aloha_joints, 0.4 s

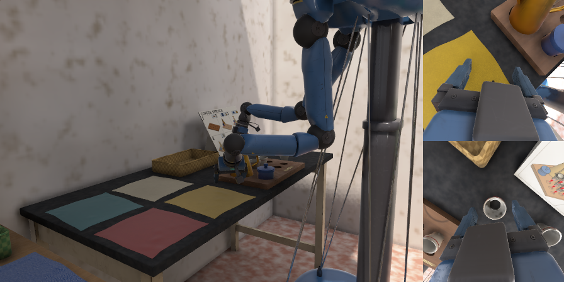R joints -1 25 72 13 -85 -47, 629 -159 872, 19 23 -96, 74 -67 -1, 79. L joints 48 -13 108 42 -98 -91, 364 305 865, 45 -50 -74, -75 -67 0, 94. Torso joints 737. Base. Camera -350 1354 1255, 59 -78 -18, -80 -60 -3
[0.831, -0.233, 1.892, 0.740, -1.704, -1.588, 1.00, -0.014, 0.432, 1.251, 0.226, -1.484, -0.822, 0.85, 0.737, 0.000, 0.000, 0.000]

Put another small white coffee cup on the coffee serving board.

[0.831, -0.233, 1.892, 0.740, -1.704, -1.588, 1.00, -0.015, 0.438, 1.146, 0.226, -1.383, -0.843, 0.85, 0.737, 0.000, 0.000, 0.000]
